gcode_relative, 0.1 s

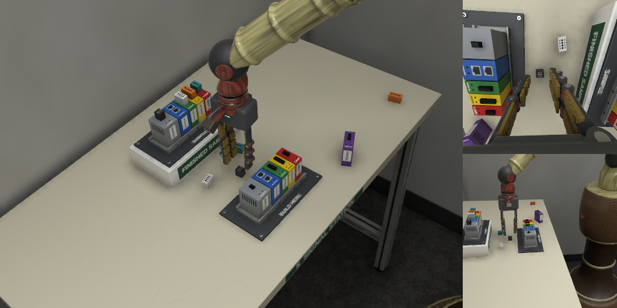R 725 185 942, 1 0 -100, 100 -8 1, 39. Camera 245 895 1842, 40 -57 -72, -86 -50 -8

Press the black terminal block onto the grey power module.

G4 P0
